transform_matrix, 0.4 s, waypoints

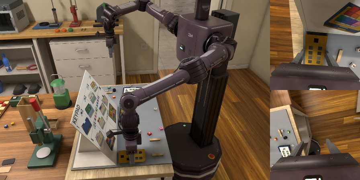R 479 -408 188, 0 0 -100, -40 -92 0, 77. L 629 361 29, 0 1 -100, -32 -95 -1, 70. Base. Camera 828 955 800, -30 -78 -56, -93 37 -3
right matrix: 0.917 -0.400 0.001 0.479 -0.400 -0.917 0.001 -0.408 0.001 -0.001 -1.000 0.188; gripper: 0.077
left matrix: 0.948 -0.318 0.001 0.629 -0.318 -0.948 0.005 0.361 -0.001 -0.005 -1.000 0.029; gripper: 0.070
base: 0.000 0.000 0.000

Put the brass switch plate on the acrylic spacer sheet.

right matrix: 0.920 -0.393 0.000 0.480 -0.393 -0.920 0.004 -0.408 -0.002 -0.004 -1.000 0.188
left matrix: 0.947 -0.323 -0.002 0.614 -0.323 -0.947 -0.005 0.324 0.000 0.005 -1.000 0.059; gripper: 0.060
base: 0.000 0.000 0.001
